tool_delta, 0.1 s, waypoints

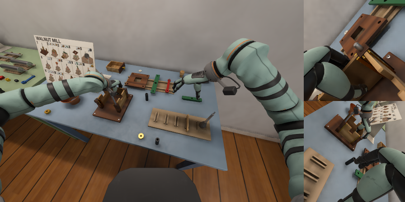R 141 317 276, 0 100 0, -91 0 41, 81, tips 13 -10 103, 18 89 104, 3 90 105. L -201 462 421, 2 100 7, -30 7 -95, 16, tips 13 -25 104, 17 -54 105, 4 -54 105. Base. Head 0 43. Camera 519, 0 80 60, 100 0 0

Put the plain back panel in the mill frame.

R500500484500499501500t500500500i500500500m500500500 L500499488499500500503t500503500i500497500m500497500 B500499500 E499499
